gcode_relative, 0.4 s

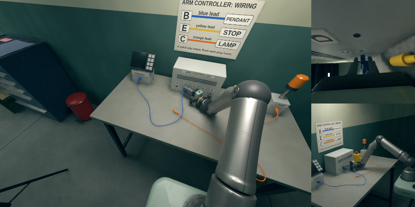R 695 183 60, 55 83 -1, 0 -1 -100, 30. Base. Camera 8 176 630, 64 22 -74, 32 -95 0

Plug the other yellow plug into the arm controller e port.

G91 G1 X-13.8 Y-20.6 Z4.7 A-0.6 B-0.5 C0.3 S29.7
